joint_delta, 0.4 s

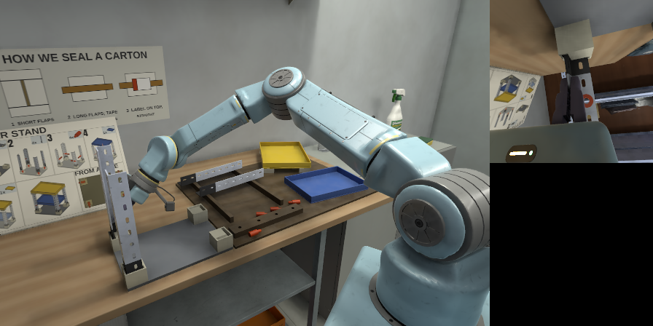R joints 31 70 57 85 -27 28 -67, 705 125 83, 29 66 -70, -91 40 0, 2. Torso joints 581. Base. Camera 90 480 480, 52 -77 -38, -83 -56 -1

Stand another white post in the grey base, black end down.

R492497488497498503506498 T499 B500500500
